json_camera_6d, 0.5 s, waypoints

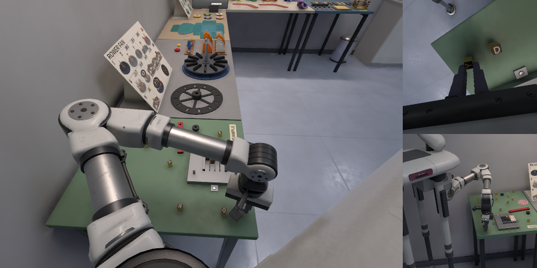R 122 216 547, -1 70 71, -94 -25 24, 13. Base. Camera 573, 0 -69 -72
{"arm": {"position": [0.122, 0.216, 0.547], "rotation": [-0.348, 0.665, -0.661, -0.937, -0.252, 0.241], "gripper": 0.013}, "base": [0.000, 0.000, 0.000]}

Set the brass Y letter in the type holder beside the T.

{"arm": {"position": [0.119, 0.168, 0.516], "rotation": [-0.086, 0.709, -0.700, -0.996, -0.063, 0.058], "gripper": 0.010}, "base": [0.000, 0.000, 0.000]}
